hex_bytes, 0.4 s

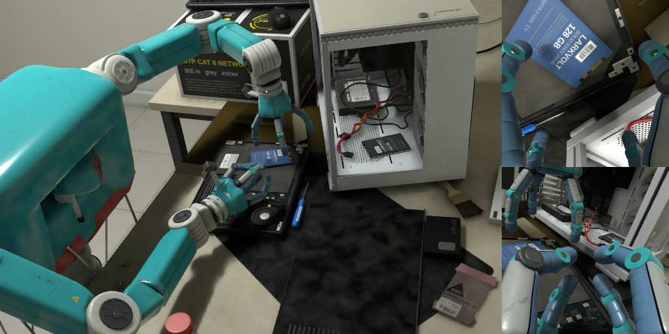R -96 839 1111, 70 -6 71, 64 48 -60, 26, tips 0 -19 123, 20 0 123, 0 20 123, -20 0 124. L -37 846 1258, 12 99 -1, -2 2 100, 118, tips 0 66 124, 66 0 123, 0 -66 123, -66 0 123. Camera 936, -8 59 80, 99 14 0

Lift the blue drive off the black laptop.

800800800800800800CB78008008008008008008008008008008008008AD8128448158ACBB00FE800800800800800800800800800800800800
